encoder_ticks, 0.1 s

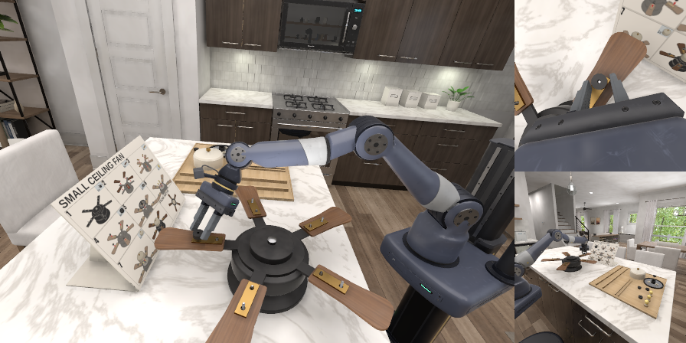R joints 23 63 35 32 59 -58, 771 -198 145, 56 25 -79, 40 -92 -1, 37. Torso joints 560. Base. Camera 871 326 614, -38 -79 -47, -91 40 7
2314,2760,2451,2408,2716,1391,37,560,0,0,2048

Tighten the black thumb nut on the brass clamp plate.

2339,2833,2318,2471,2857,1255,18,560,0,0,2048
